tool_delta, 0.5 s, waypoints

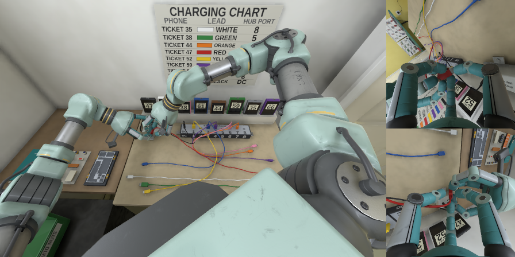R -152 453 371, -53 85 0, -73 -45 52, 23, tips 0 -20 146, 16 9 146, -17 10 146. L -170 486 372, 79 62 -2, -62 79 1, 16, tips 0 15 132, 16 -8 133, -14 -7 133. Base. Head -33 50. Camera 596, 0 77 64, 100 0 0

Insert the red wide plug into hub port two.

R500500500500500500492t500505501i496498501m504497501 L500500500500500500485t500498499i494502497m504501498 B500500500 E500500
